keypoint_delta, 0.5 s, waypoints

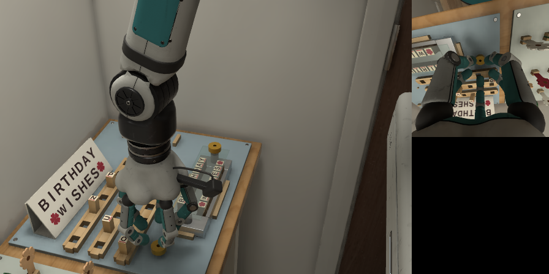R -79 541 533, 0 100 0, -98 0 -19, 35, tips 0 -26 146, 25 -8 147, 16 21 146, -15 20 146, -25 -8 147. Base. Camera 597, 0 57 82, 100 0 0

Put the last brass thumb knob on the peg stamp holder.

R501537499504499505497499497t500500500i500500500m500500500r500500500l500500499 B500500500
